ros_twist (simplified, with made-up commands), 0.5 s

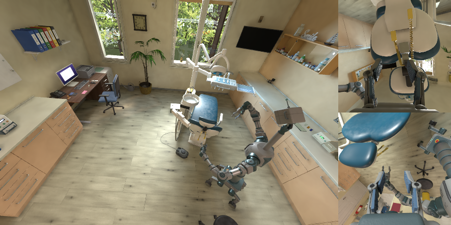R 443 -154 1348, 23 32 -92, -90 -28 -32, 45. L 569 218 979, 34 -89 -30, 94 30 18, 58. Base. Camera 335 1307 2419, 48 -56 -68, -73 -69 6

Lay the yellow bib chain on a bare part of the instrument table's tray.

right_twist: {linear: {x: 0.000, y: 0.000, z: 0.000}, angular: {x: 0.00, y: 0.00, z: 0.00}}
right_gripper: {position: 0.045}
left_twist: {linear: {x: 0.083, y: 0.002, z: -0.169}, angular: {x: -0.57, y: 0.08, z: 0.14}}
left_gripper: {position: 0.058}
cmd_vel: {linear: {x: 0.000, y: 0.000}, angular: {z: 0.000}}
